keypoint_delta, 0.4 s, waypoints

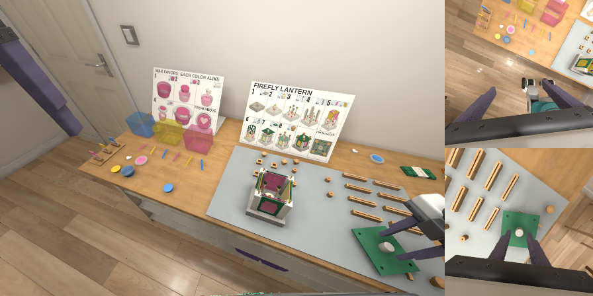R 472 474 94, 1 100 -1, 8 -1 -100, 44. L -300 139 169, 0 100 0, 98 0 22, 128. Base. Camera 543, 0 72 70, 100 0 0

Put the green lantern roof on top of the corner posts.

R503529498500499503500500503 L500500500 B500500500
